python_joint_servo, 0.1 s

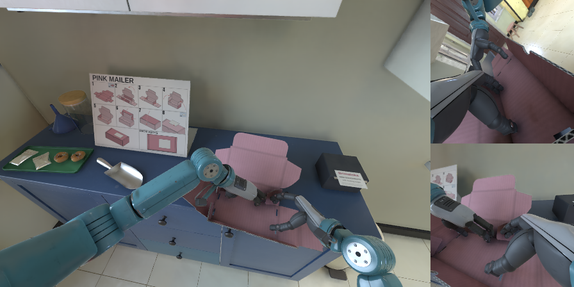R joints -4 13 -4 119 42 -57 27, 423 -118 838, 6 74 -67, 100 -9 0, 74, tips 15 2 124, 21 91 125, 4 90 125. L joints 41 14 -50 92 52 -67 -47, 460 -22 817, 22 -3 -97, 3 100 -3, 77, tips 9 -1 124, 20 -93 125, 4 -93 125. Torso joints 302. Base. Head 10 44. Camera 149 14 1362, 71 13 -69, 18 -98 0
right.servo_j([-0.074, 0.220, -0.066, 2.084, 0.737, -0.988, 0.467])
right.gripper.move(0.074)
right.move_thumb(0.015, 0.002, 0.124)
right.move_index(0.021, 0.091, 0.125)
right.move_middle(0.004, 0.090, 0.125)
left.servo_j([0.718, 0.240, -0.866, 1.606, 0.911, -1.175, -0.821])
left.gripper.move(0.077)
left.move_thumb(0.009, -0.001, 0.124)
left.move_index(0.020, -0.093, 0.125)
left.move_middle(0.004, -0.093, 0.125)
torso.move(0.302)
base.move(0.000, 0.000, 0.000)
head.move(0.176, 0.767)

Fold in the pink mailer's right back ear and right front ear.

right.servo_j([-0.126, 0.256, 0.002, 2.108, 0.781, -0.963, 0.469])
right.gripper.move(0.075)
right.move_thumb(0.015, 0.003, 0.124)
right.move_index(0.022, 0.091, 0.125)
right.move_middle(0.005, 0.092, 0.126)
left.servo_j([0.707, 0.242, -0.867, 1.581, 0.921, -1.160, -0.840])
left.move_thumb(0.015, -0.001, 0.125)
left.move_index(0.021, -0.092, 0.126)
left.move_middle(0.004, -0.094, 0.125)
